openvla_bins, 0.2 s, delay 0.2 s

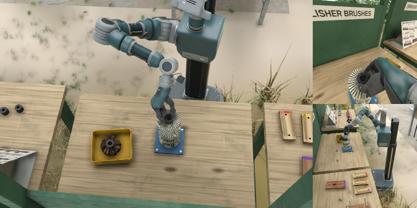R 50 58 1454, 38 78 50, -79 55 -26, 21, tips 15 22 124, 14 70 125, 7 45 63, -10 43 56, -22 42 50. Base. Camera 2329, -5 -49 -87

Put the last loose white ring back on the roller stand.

128 133 137 128 128 128 15 128 128 128 128 128 128 128 128 128 128 128 128 128 128 128 128 128 128
